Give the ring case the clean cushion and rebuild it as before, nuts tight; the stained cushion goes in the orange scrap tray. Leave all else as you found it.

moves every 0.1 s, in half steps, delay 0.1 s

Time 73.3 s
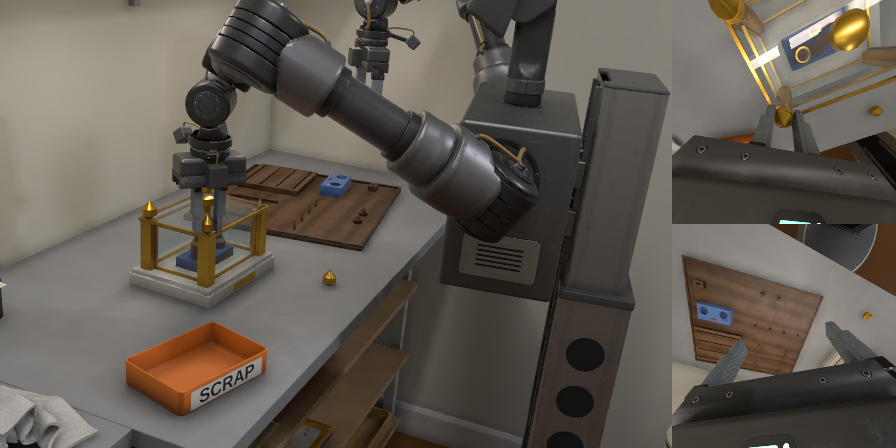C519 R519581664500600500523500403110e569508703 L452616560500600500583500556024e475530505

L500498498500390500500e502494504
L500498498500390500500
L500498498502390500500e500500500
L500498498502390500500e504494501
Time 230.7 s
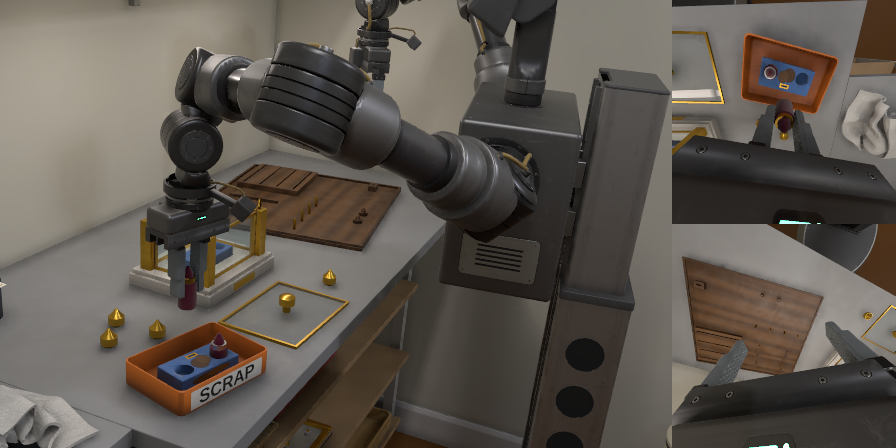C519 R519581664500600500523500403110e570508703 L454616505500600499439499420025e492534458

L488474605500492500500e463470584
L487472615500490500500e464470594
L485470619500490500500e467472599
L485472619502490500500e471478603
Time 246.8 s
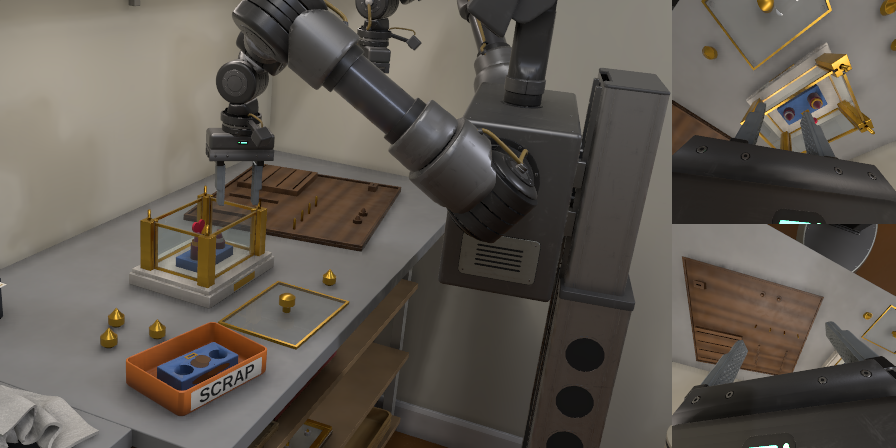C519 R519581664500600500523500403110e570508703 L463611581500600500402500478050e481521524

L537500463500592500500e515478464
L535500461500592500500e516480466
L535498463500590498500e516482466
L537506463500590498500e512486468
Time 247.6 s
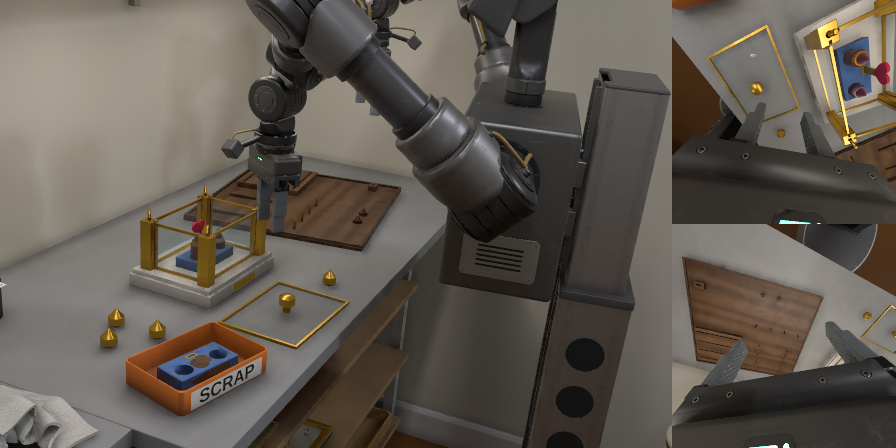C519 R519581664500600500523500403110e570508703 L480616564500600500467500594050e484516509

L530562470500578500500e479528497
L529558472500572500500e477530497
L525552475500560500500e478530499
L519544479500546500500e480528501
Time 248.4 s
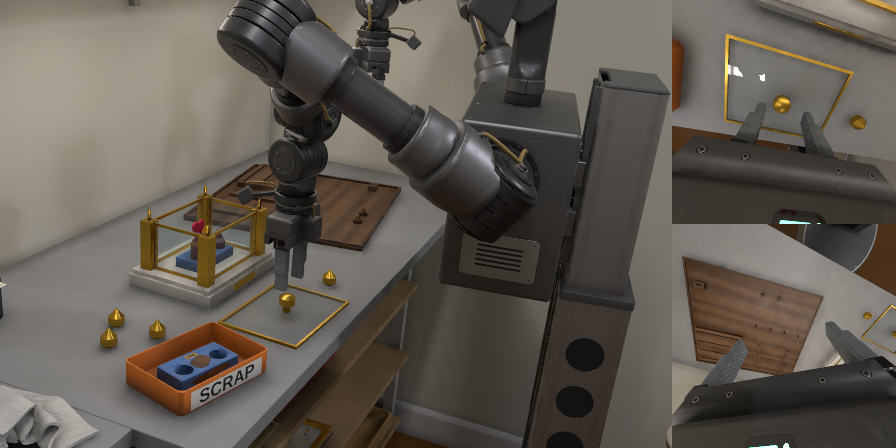C519 R519581664500600500523500403110e570508703 L488635555500600500541500591050e477525509

hold
hold
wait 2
L497520496500500500494
L495540495500502500500
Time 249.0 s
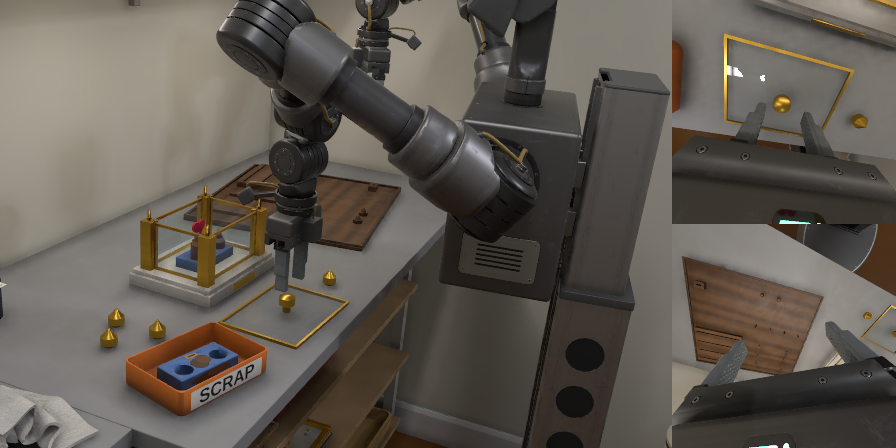C519 R519581664500600500523500403110e570508703 L488635555500600500542500591050e477525509

L496542497e474546501
L498532498e475546495
L500516500
hold
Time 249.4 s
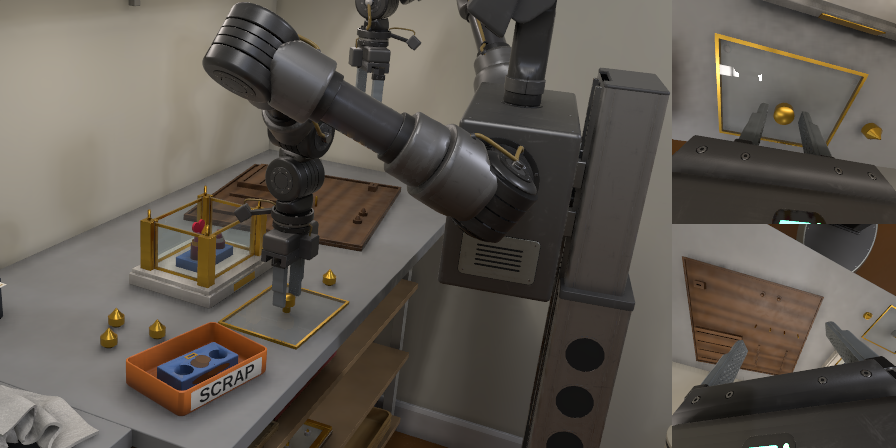C519 R519581664500600500523500403110e570508703 L488643554500600500543500590044e472534509

L502500500
hold
L500500500500500500476
hold
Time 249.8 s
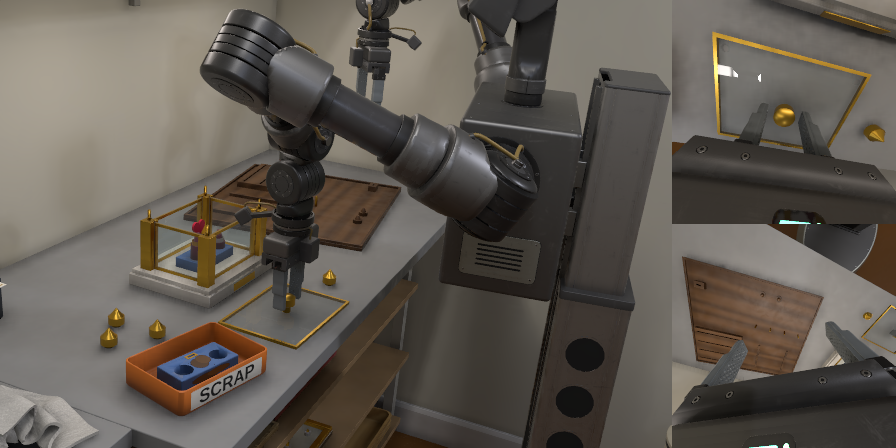C519 R519581664500600500523500403110e570508703 L488643554500600500543500590044e471535509

L500500500
hold
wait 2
L500496500
L500482500500500500490
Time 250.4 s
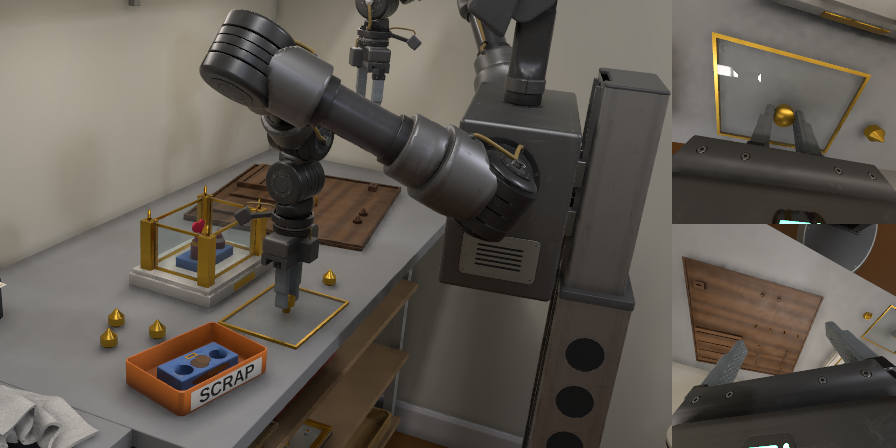C519 R519581664500600500523500403110e570508703 L488643554500600500543500590027e472535509

L500460500
L500432500
L502410500
L500394500e556424462
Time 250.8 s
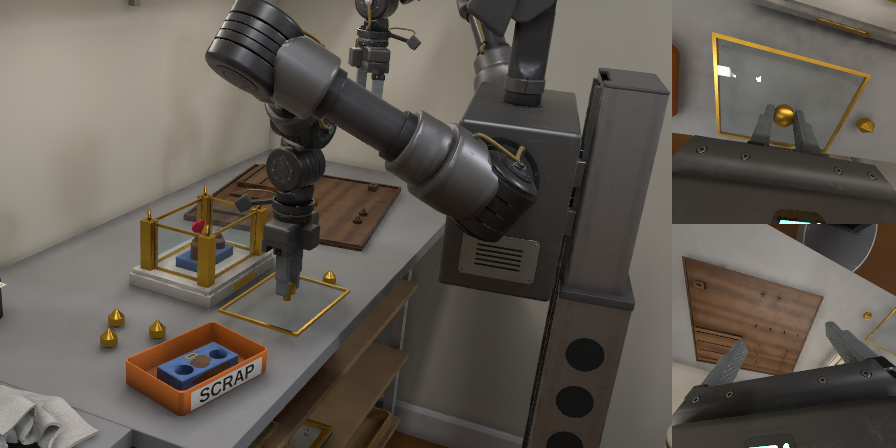C519 R519581664500600500523500403110e570508703 L487635554500600500543500590027e475529506

L498390500e562426464
L491404507e551442475
L482420516e537460489
L461450529e516480514
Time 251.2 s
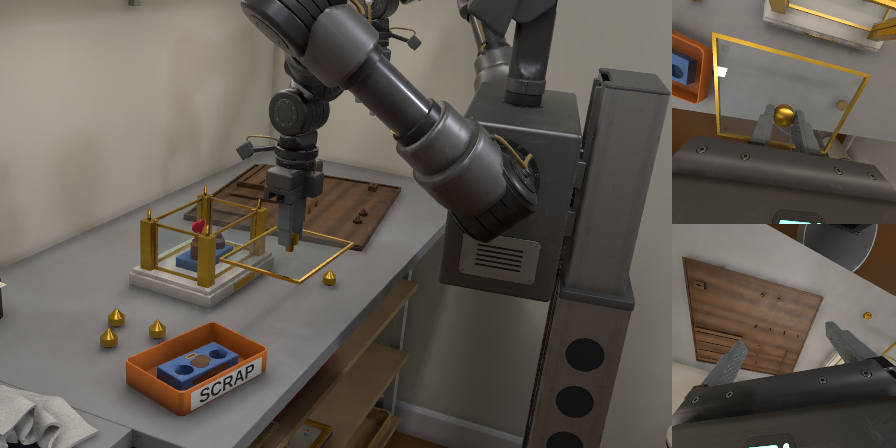C519 R519581664500600500523500403110e570508703 L487613555500600500543500590027e487514499

L445472542e500494534
L438488549e490504548
L434494553e485508554
L427498556e482512565
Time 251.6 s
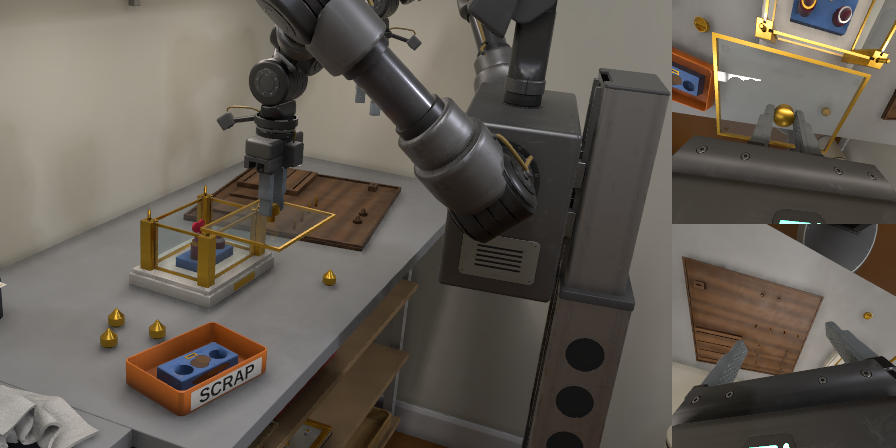C519 R519581664500600500523500403110e570508703 L477605563500600500543500590027e488512505

L419498561e485514573
L425500558e489516570
L434500551
L441500544500498502500
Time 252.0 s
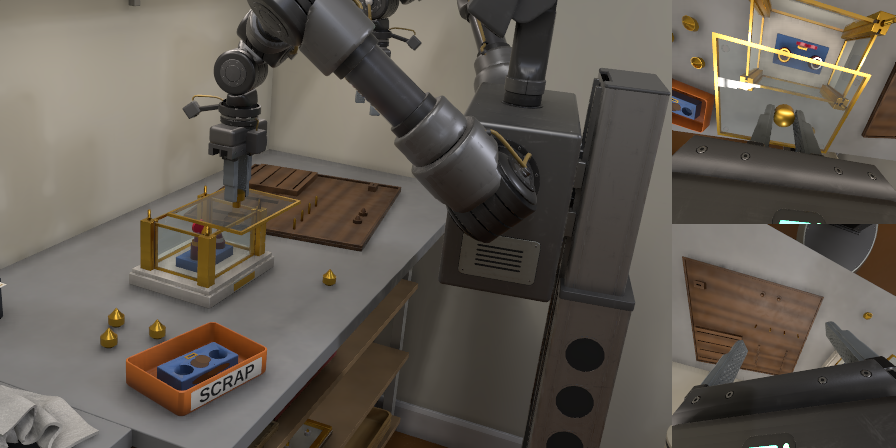C519 R519581664500600500523500403110e570508703 L459605577501600500543500590027e484516523

L447500539
L458504532
L471508524
L485506512
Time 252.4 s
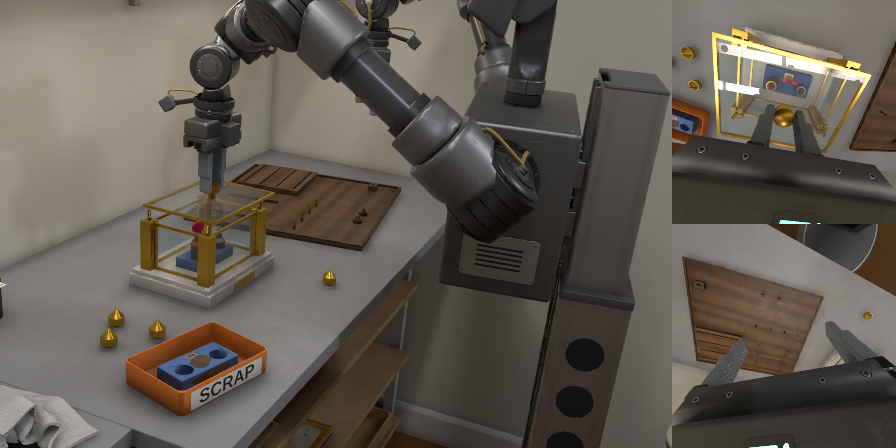C519 R519581664500600500523500403110e570508703 L449606584500600500542500591027e484519532

hold
hold
hold
hold
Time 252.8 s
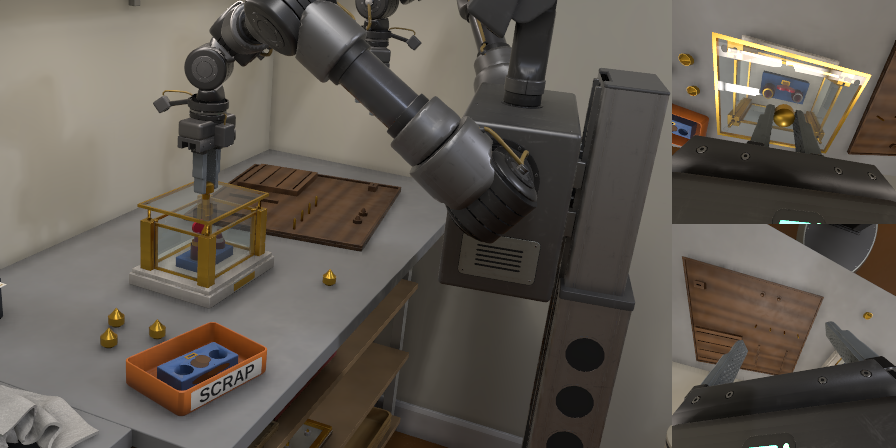C519 R519581664500600500523500403110e570508703 L448607586500600500542500591027e483520534

hold
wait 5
L502500500
L504502499
L506506499
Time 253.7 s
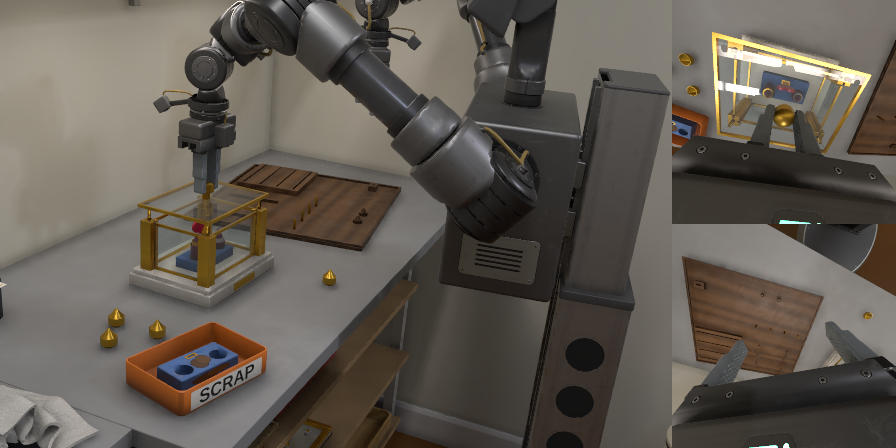C519 R519581664500600500523500403110e570508703 L448607586500600500542500591027e483520534

L504508499
L502510500
L500510500
L502512500
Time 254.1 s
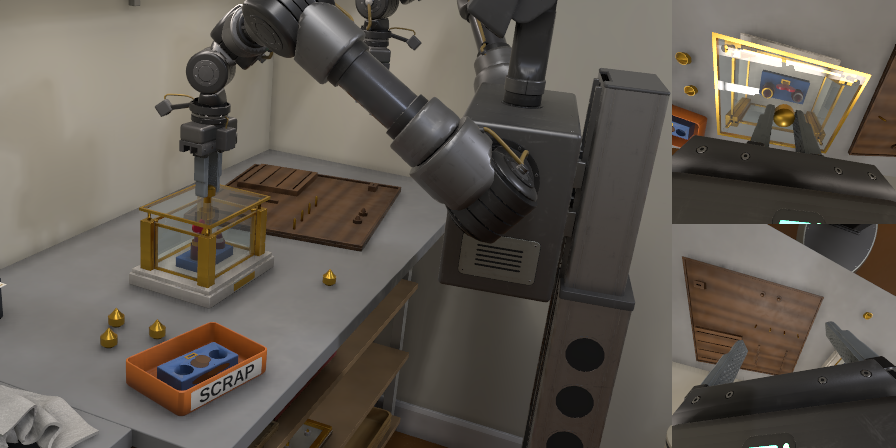C519 R519581664500600500523500403110e570508703 L448609586500600500542500591027e482521533

L502510500
L502508500
L500510500
L500510500
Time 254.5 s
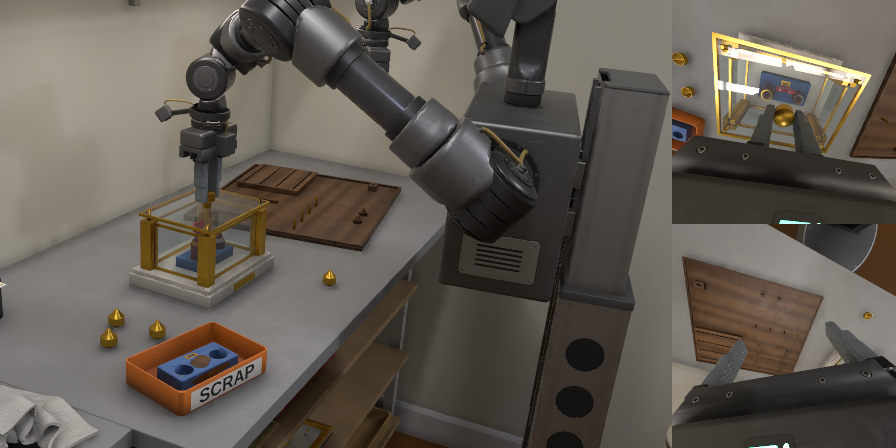C519 R519581664500600500523500403110e570508703 L448611586500600500542500591027e481523533

L502508500
L502506498
hold
hold
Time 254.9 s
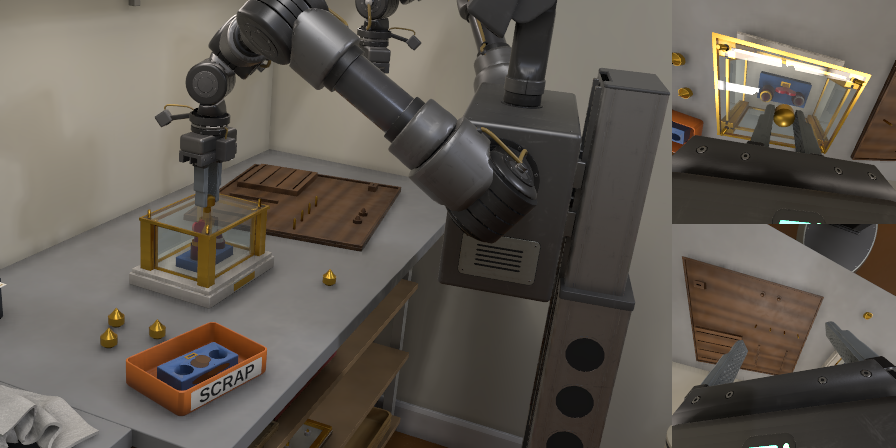C519 R519581664500600500523500403110e570508703 L448613586500600500542500591027e481523533

L500498500
hold
hold
hold
L502500500500500500519
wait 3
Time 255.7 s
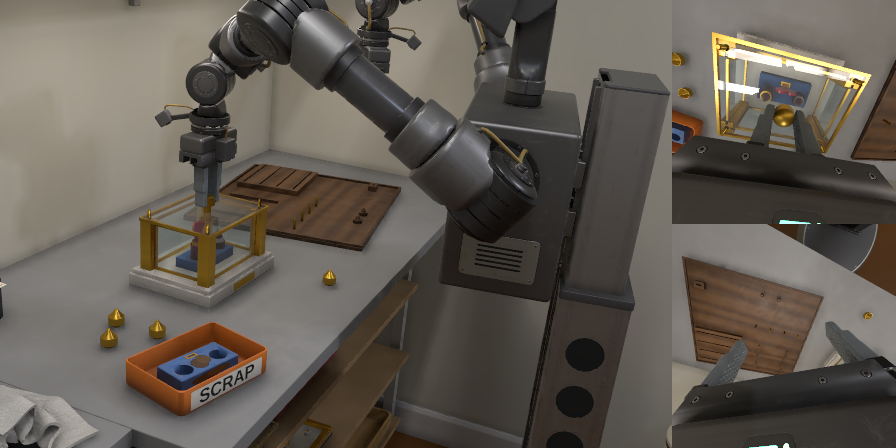C519 R519581664500600500523500403110e570508703 L448613586500600500542500591034e481523533

hold
hold
L500492500
L502470500
L512458500500492500500
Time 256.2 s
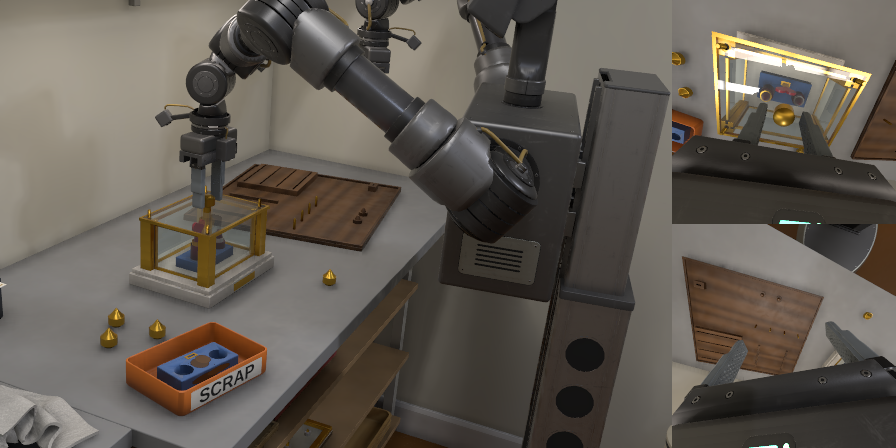C519 R519581664500600500523500403110e570508703 L448612586500600500542500591046e481523533

L534470502500474500500
L551490501500460500500
L557498501500456500500
L561500502500452500500
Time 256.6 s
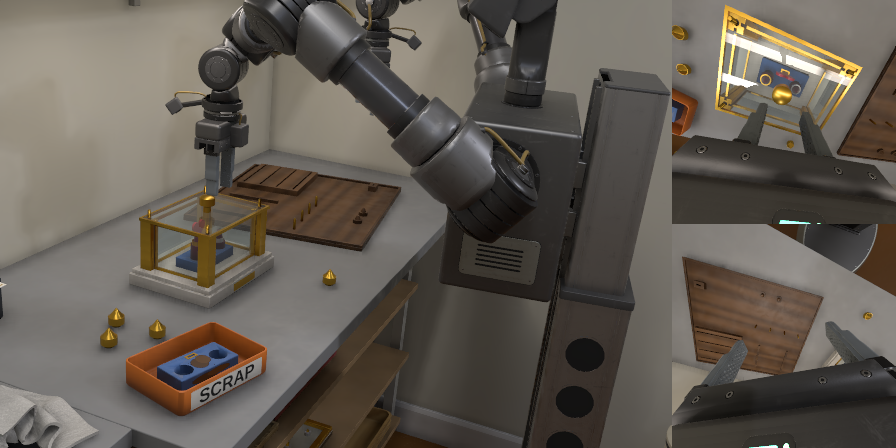C519 R519581664500600500523500403110e570508703 L455606586500600500526500597046e483520531

L571500505500446498500
L577498504500440498500e500498488
L583500503500436500500e501496492
L587504505500434500500e498500498
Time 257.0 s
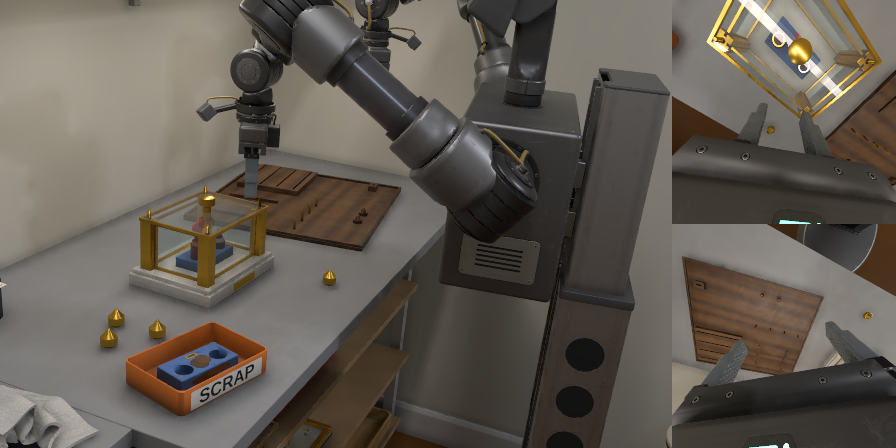C519 R519581664500600500523500403110e570508703 L469606587500600500487500599046e482519527

L585514505500434498500e495508505
L581530503500436498500e490518513
L573552504500442498500e483530524
L567572505502446498500e478542535
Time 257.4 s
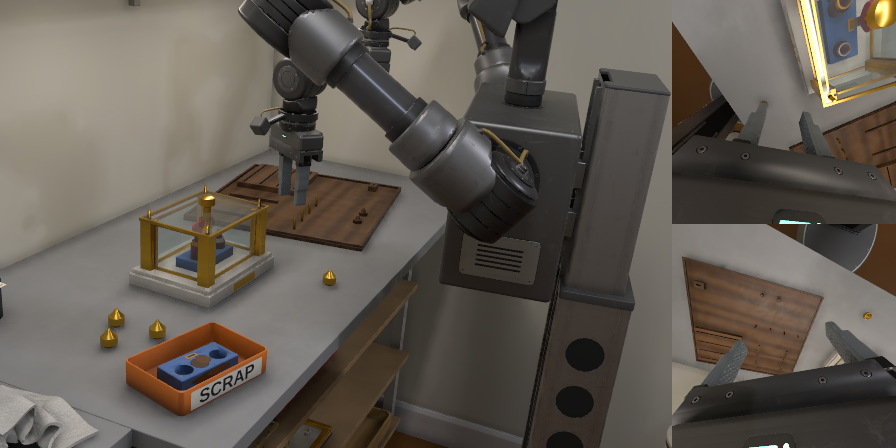C519 R519581664500600500523500403110e570508703 L488609587499600500442500582046e481521528

L561582504502452498500
L555582503500458500500
L543576502500468500500
L531566502500476498500
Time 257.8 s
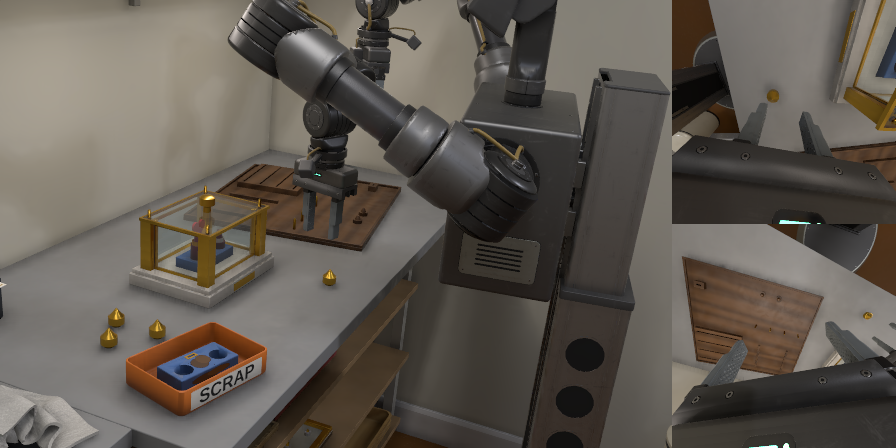C519 R519581664500600500523500403110e570508703 L502628588499600500416500553046e476534540

L518550500500486498500
L508532499500492500500
L504514499
hold
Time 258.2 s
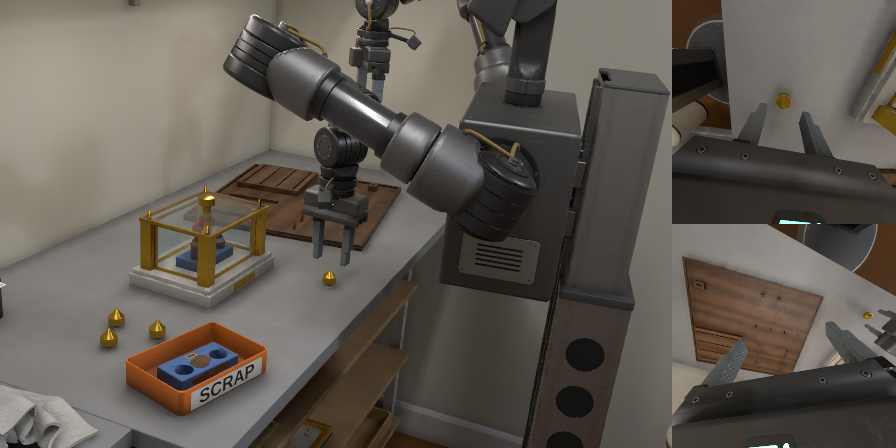C519 R519581664500600500523500403110e570508703 L506637588500600500411500545046e475540544

L500500500
hold
hold
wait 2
L497506496500508500494
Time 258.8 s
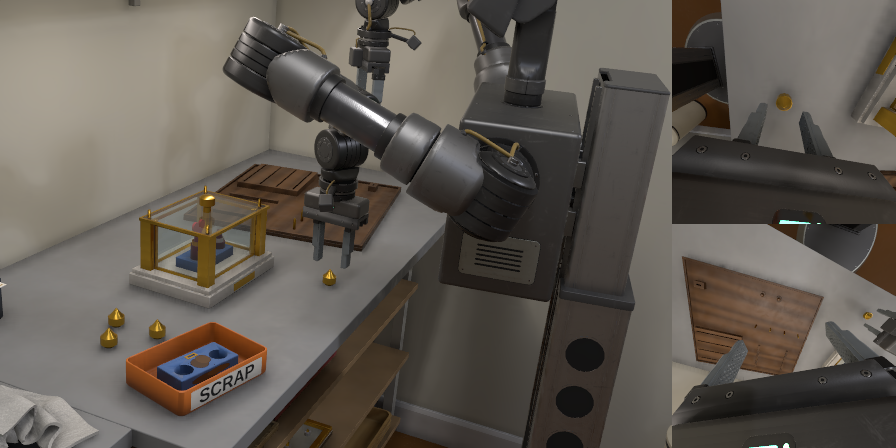C519 R519581664500600500523500403110e570508703 L506638588500600500411500545046e474540544

L497518492500514500500
L497532494500510500500
L500540498
L500536500
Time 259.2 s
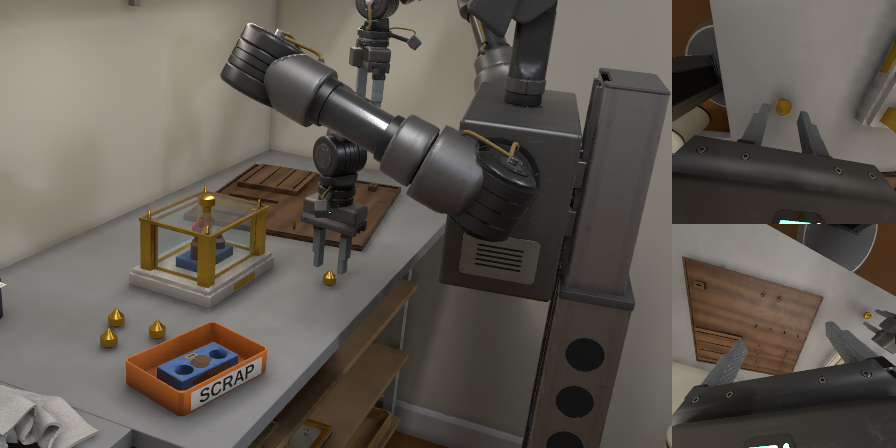C519 R519581664500600500523500403110e570508703 L505642587500600500414500551040e473544544

L502528500
L502516500
hold
hold
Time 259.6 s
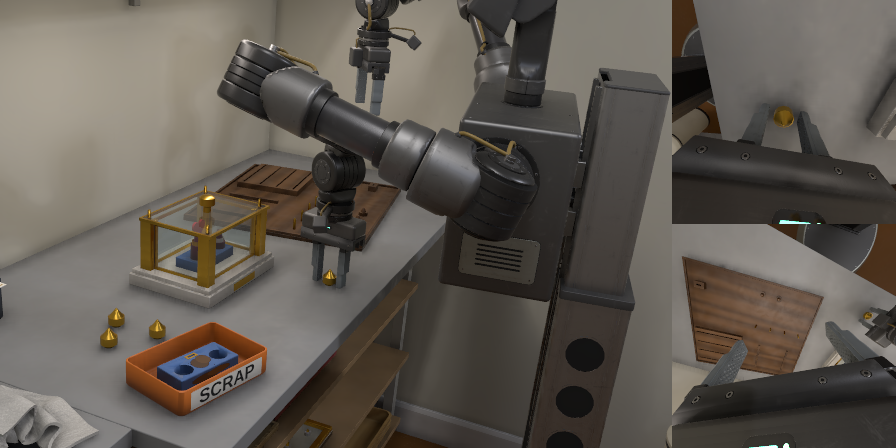C519 R519581664500600500523500403110e570508703 L505648588500600500414500551040e472549546

hold
L500498500500500500480
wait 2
L500500498
hold
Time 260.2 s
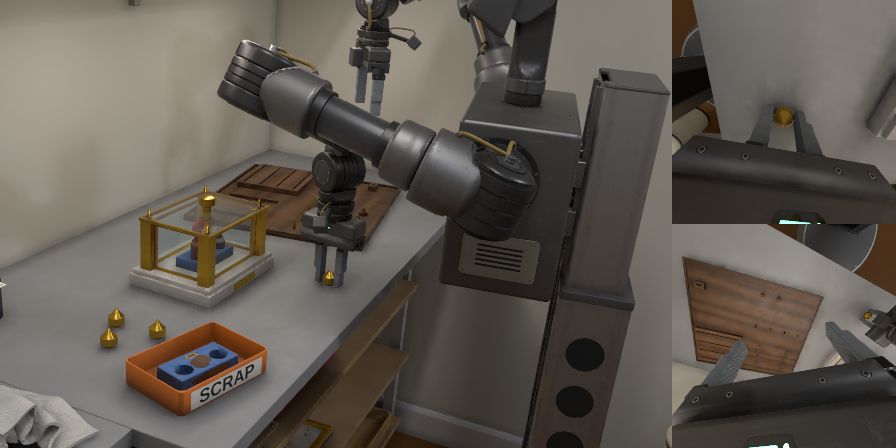C519 R519581664500600500523500403110e570508703 L505648588500600500414500551024e472549546

hold
L500488500500500500494e506484499
L498466500
L494438503500494500500
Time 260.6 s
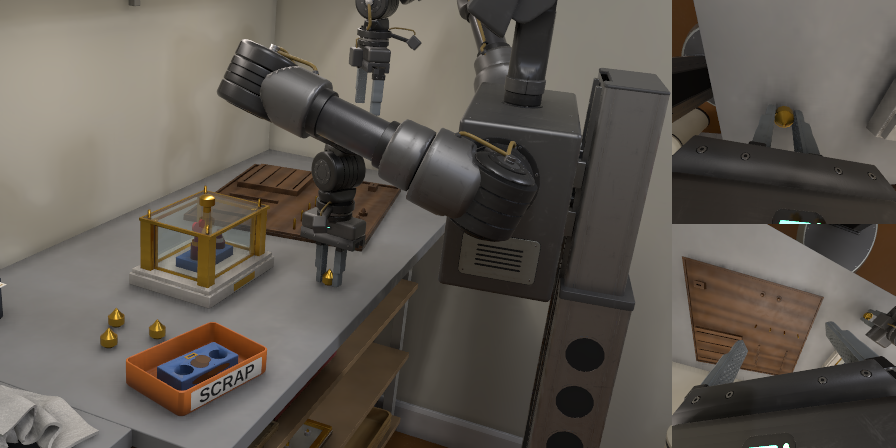C519 R519581664500600500523500403110e570508703 L505647587500600500414500551024e472548546

L488412504500486500500
L477404507500472500500
L463406511500458500500
L451414514500448500500e520446467
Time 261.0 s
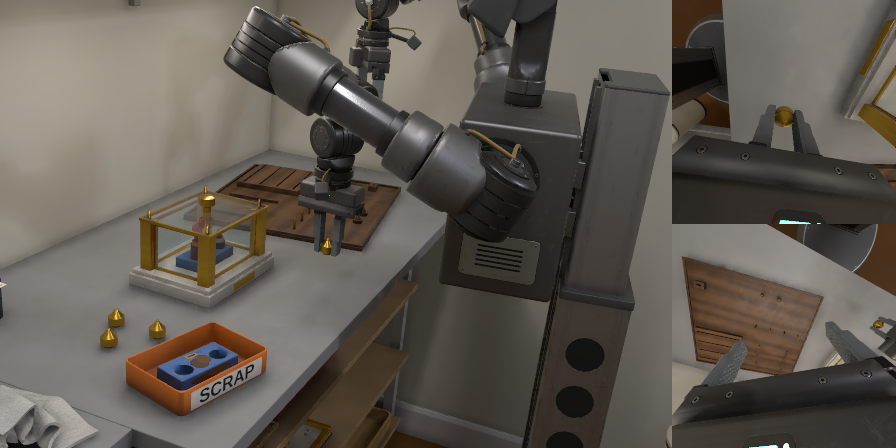C519 R519581664500600500523500403110e570508703 L501628589500600500407500537024e477532537

L448424517500442500500e519456475
L444432517500436500500e518466484
L442440518500434500500e517472492
L438452518500432500500e522468501
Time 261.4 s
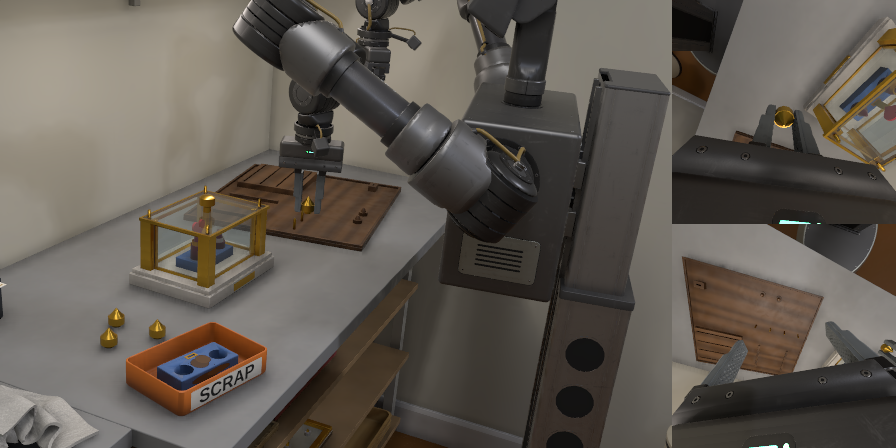C519 R519581664500600500523500403110e570508703 L491613592500600500400500498024e480525534

L434470519500428500500e516480512
L438486520500430502500e504500518
L446498517500438502500
L455500514500452502500
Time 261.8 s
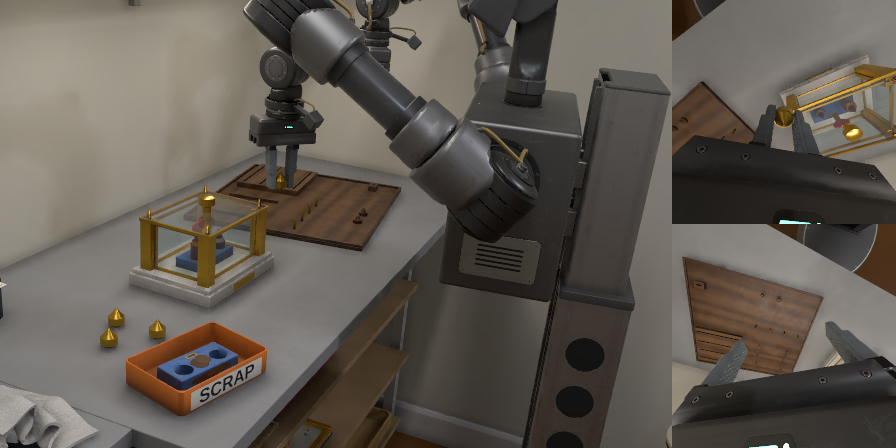C519 R519581664500600500523500403110e570508703 L478606596500600500414500448024e482522535

L469500508500466500500
L484500504500480500500
L494500503
L498500500500498502500
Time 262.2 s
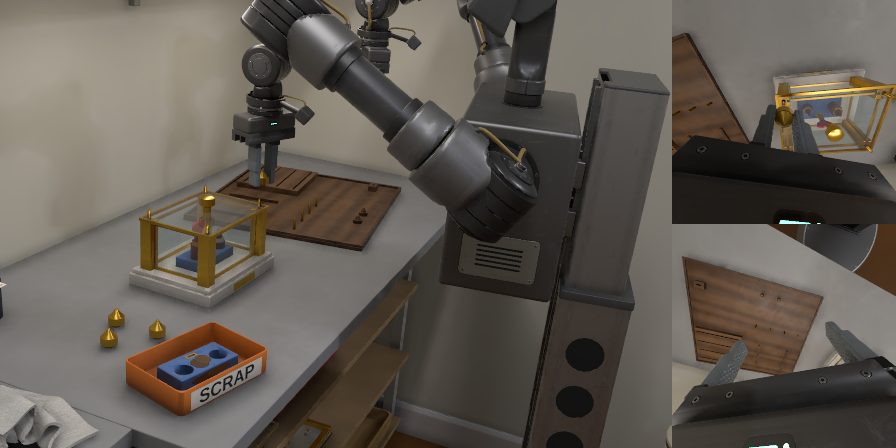C519 R519581664500600500523500403110e570508703 L471606598500600500432500427024e481524538

hold
hold
hold
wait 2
L500520502
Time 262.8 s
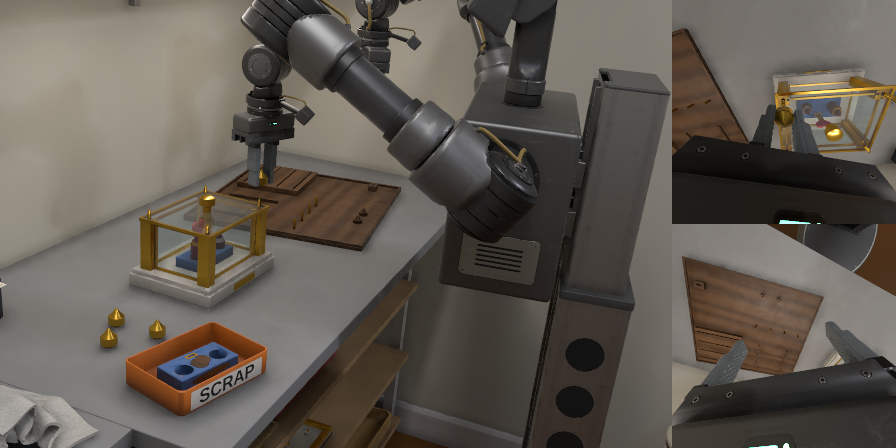C519 R519581664500600500523500403110e570508703 L471606599500600500433500426024e481524538

L502540502
L502538500
L500526500
L500518500
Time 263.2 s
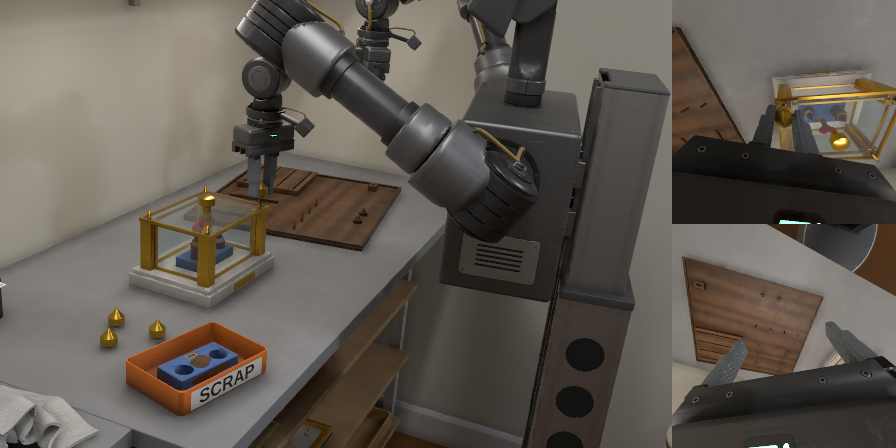C519 R519581664500600500523500403110e570508703 L471612599500600500433500426024e479528539

L500516500
L500510500
hold
hold
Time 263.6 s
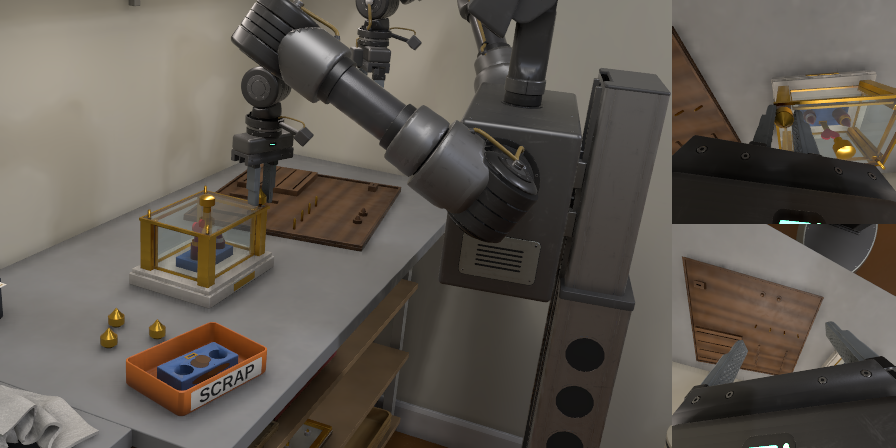C519 R519581664500600500523500403110e570508703 L471615599500600500433500426023e478530539

L500500500500546500500e508488501
L500500500500592500500
L500500500500610500500e515478504
L500500502500610500500
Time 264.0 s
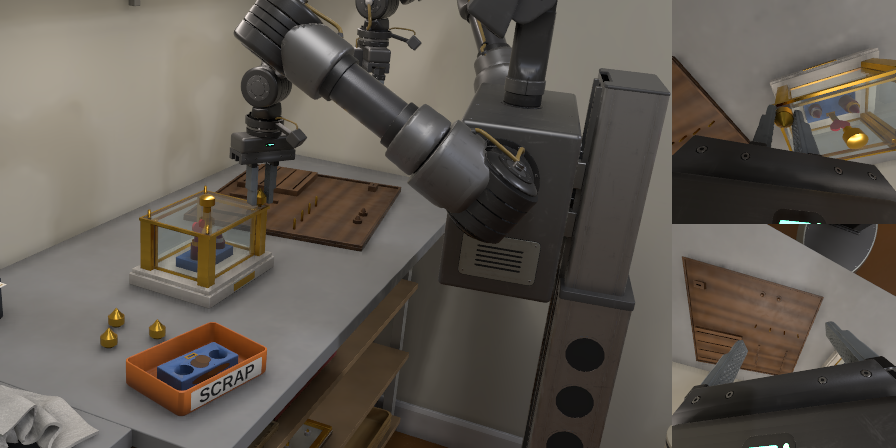C519 R519581664500600500523500403110e570508703 L471615599500600500408500461023e480527539

L500500502500612500500
L502500502500614500500e519476508
L502500502500612500500
L502500502498612500500
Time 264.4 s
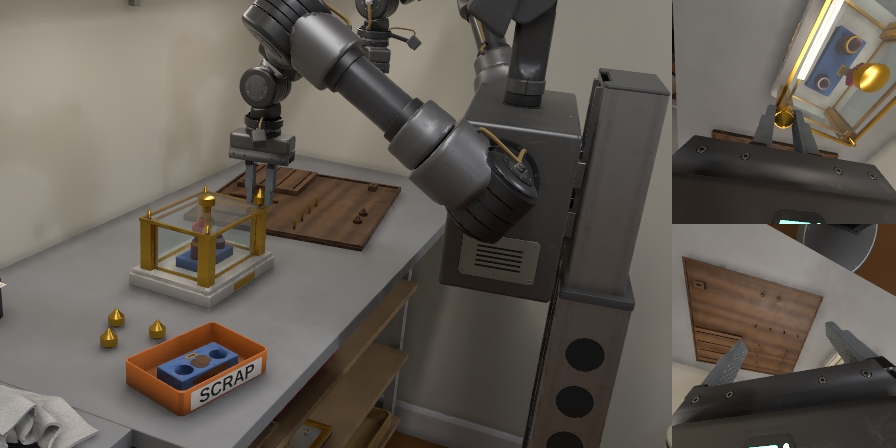C519 R519581664500600500523500403110e570508703 L470615599500600500405500532023e483524540

L502500502498612500500e519478510
L502500500500612500500
L504500499500612500500
L504500499500612500500e522480511
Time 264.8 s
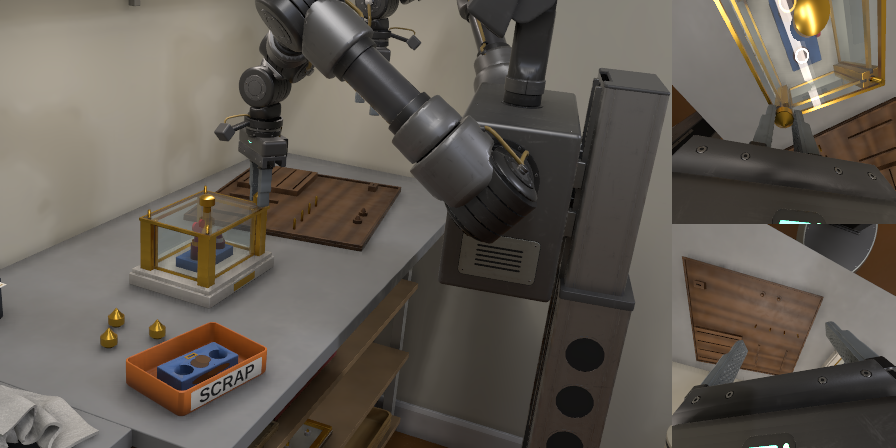C519 R519581664500600500523500403110e570508703 L470615599500600500460500592023e486519541

L504500499500612500500
L504500499500612500500
L504500499500612500500e509492505
L504500499500612500500e500500502
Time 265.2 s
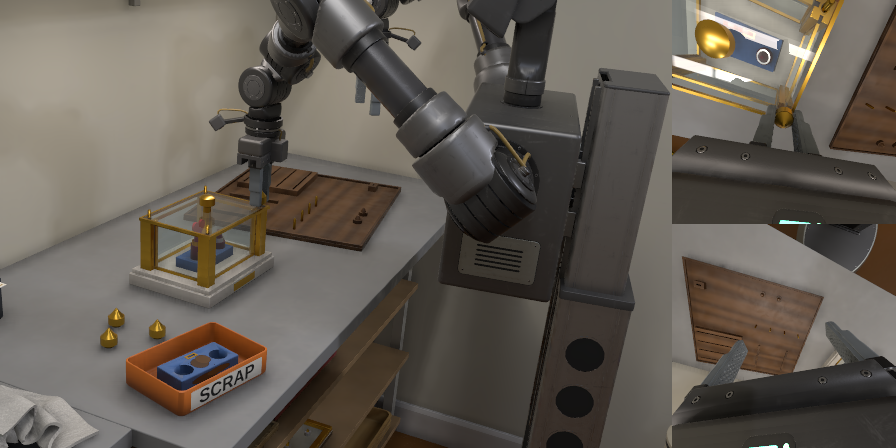C519 R519581664500600500523500403110e570508703 L470615599500600500550500586023e491515544

L504500497500612500500
L504500497500612500500e500500500
L504500497500610500500
L502500498500612500500e498502498
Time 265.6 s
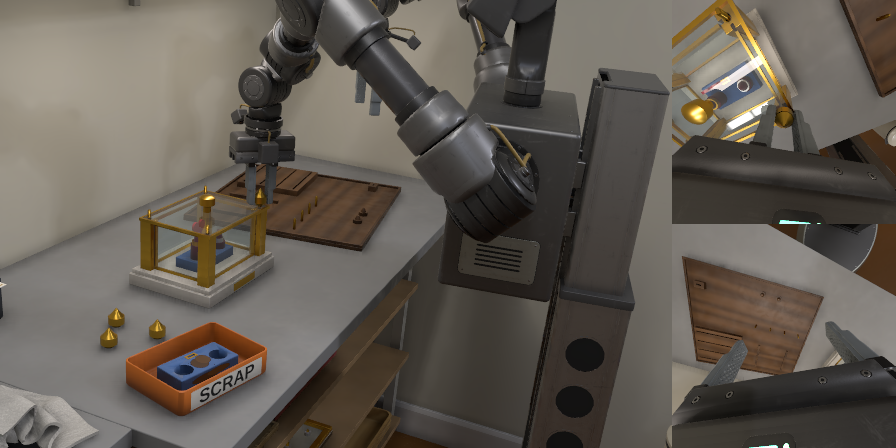C519 R519581664500600500523500403110e570508703 L470615599500600500595500531023e491515544

L502500498500612502500e496504499
L502500498500610500500e496504497
L502500498500610500500
L502500498500612500500e502498500
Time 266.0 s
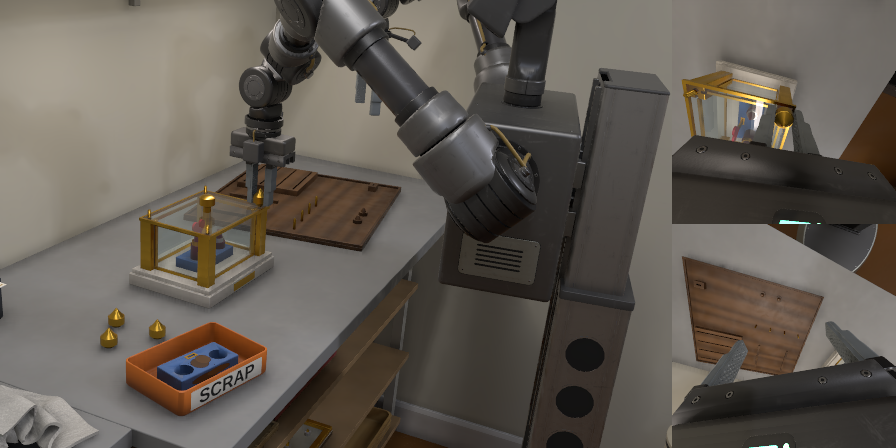C519 R519581664500600500523500403110e570508703 L471615599500600500581500441023e492515544

L500500498500612500500e496504499
L500500498500604500500e496502499
L500500498500564500500
L500500498500522500500
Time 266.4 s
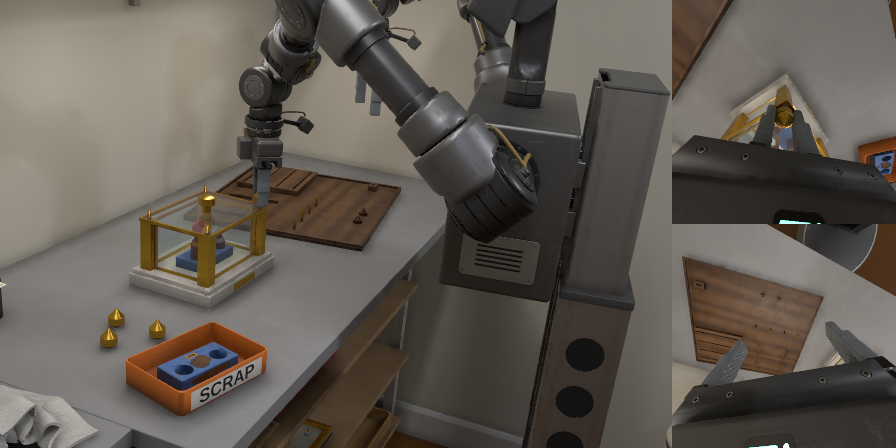C519 R519581664500600500523500403110e570508703 L471615599500600500517500401023e491515544

hold
hold
L500500498500494500510
L500500498500480500500
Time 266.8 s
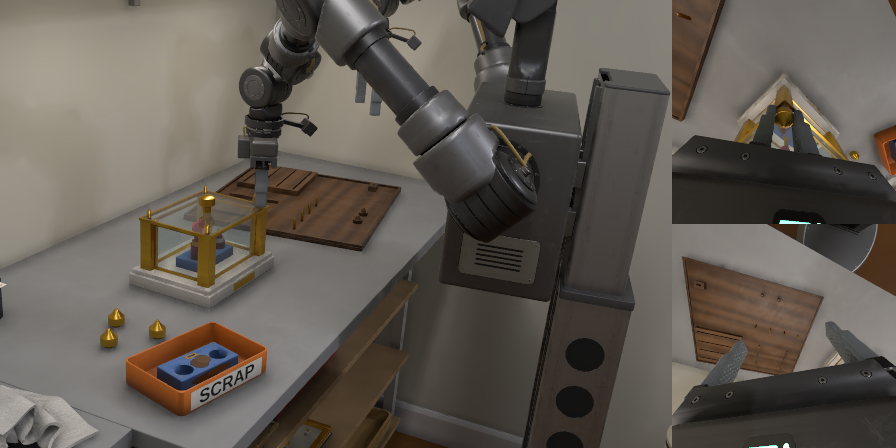C519 R519581664500600500523500403110e570508703 L471615599500600500514500401023e491515544

L500500498500444500500
L500500500500410500500
L500500500500394500500
L500500500500392500500
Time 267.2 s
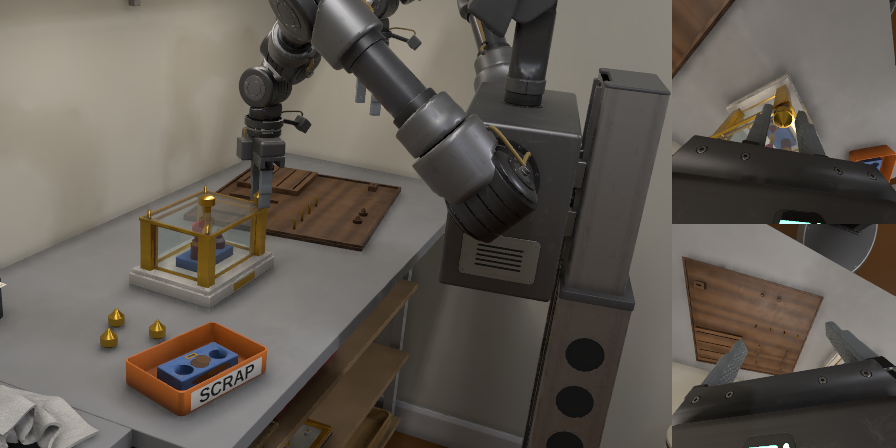C519 R519581664500600500523500403110e570508703 L471615599500600500559500419033e488518542

L500500500500392500500
L500500500500390500500
L500500500500390500500
L500500500500390500500e487516496
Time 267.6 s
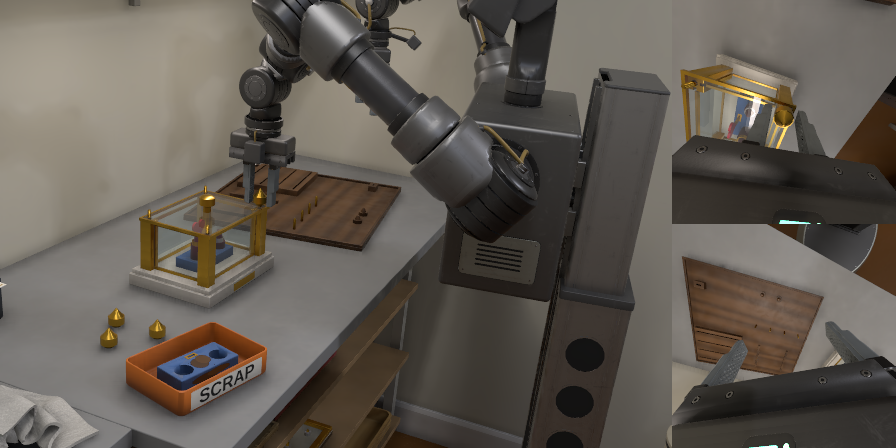C519 R519581664500600500523500403110e570508703 L471615599500600500597500477033e484521541

L500500500500392500500
L502500502500390500500
L500500500500390500500
L500500500500392500500
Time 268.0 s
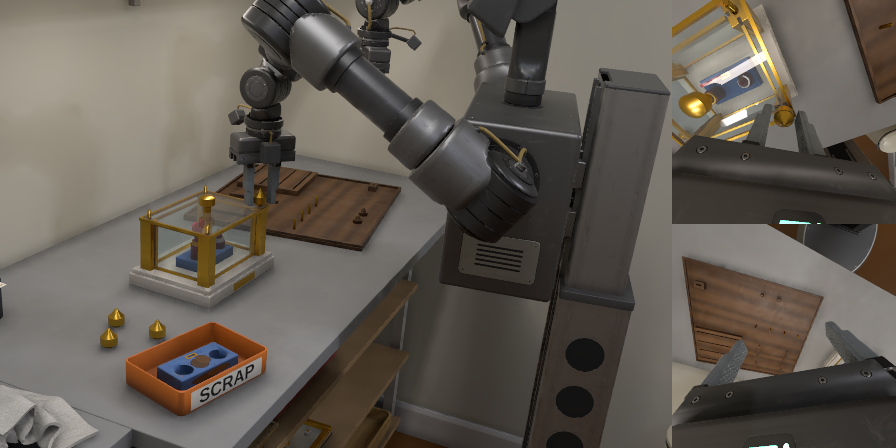C519 R519581664500600500523500403110e570508703 L471615599500600500577500564033e480527539

L500500500500392500500
L500500500500390500500e494512501
L500500500500390500500e502498502
L502500500500390500500
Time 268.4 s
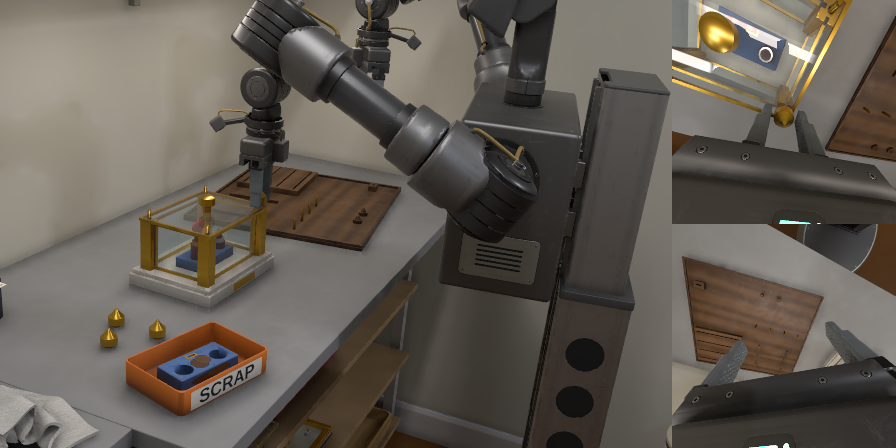C519 R519581664500600500523500403110e570509703 L471615599500600500506500600033e479529539

L502500500500390498500e500498502
L500500498500390498500
L500498500500392500500e504494501
L500500500500390500500e502498500
